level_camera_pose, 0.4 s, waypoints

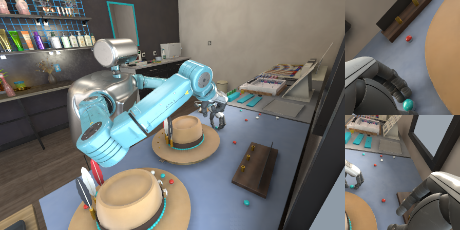R 126 257 528, -12 91 41, 96 0 28, 9, tips 16 30 124, 16 64 125, 7 44 74. L 245 504 841, 1 100 -1, -73 1 69, 25, tips 15 -27 125, 24 -67 126, 6 -67 126. Base. Camera 1320, -3 44 90, 100 6 0
R532564382488591541596500528009t500500500i500500500m500500500 L561626460501600499427501569025t500500500i500500500m500500500 B500500500

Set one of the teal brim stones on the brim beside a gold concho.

Rt500501500 L561626460501600499427501569012t500494500i500506500m500506500
